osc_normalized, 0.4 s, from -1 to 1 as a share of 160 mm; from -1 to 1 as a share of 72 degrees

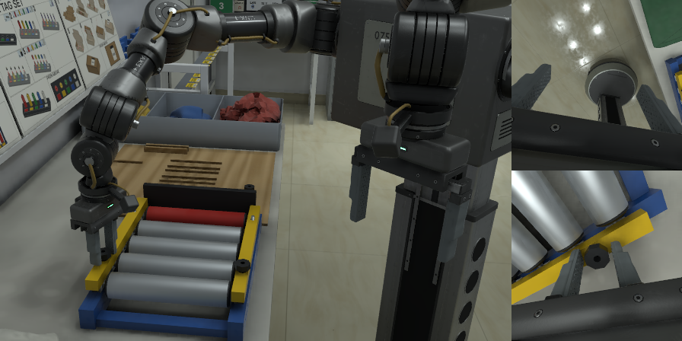R 643 -291 100, 0 0 -100, 92 39 0, 37. L 564 287 371, 0 0 -100, 0 -100 0, 110. Base. Camera 1097 598 691, -64 -66 -39, -73 68 3

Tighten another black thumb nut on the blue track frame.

[0.000, 0.000, 0.000, 0.000, 0.000, 0.000, 1.00, 0.000, 0.000, 0.000, 0.000, 0.000, 0.000, -1.00, 0.000, 0.000, 0.000]
